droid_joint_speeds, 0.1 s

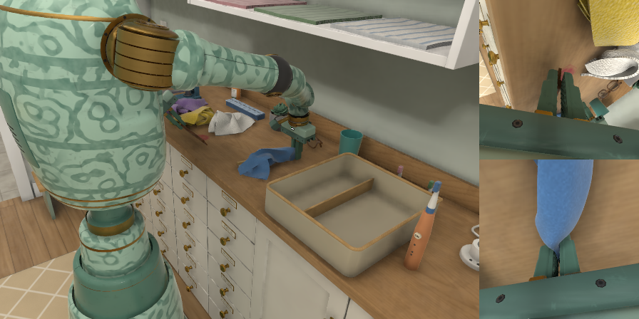R joints 82 1 -120 38 -95 67 -161, 595 -98 14, 9 0 -100, 0 100 0, 4. L joints 0 72 -40 125 35 -31 -26, 361 265 40, 55 -41 -73, 80 1 59, 7. Torso joints 389. Base. Camera -200 -851 600, 52 70 -49, 81 -58 3

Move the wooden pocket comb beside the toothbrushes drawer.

[0.00, 0.00, 0.00, 0.01, 0.00, 0.00, 0.00, 0.96, -0.05, -0.02, 0.00, -0.05, -0.07, 0.07, -0.02, 0.96, 0.000, 0.000, 0.000, 0.00]
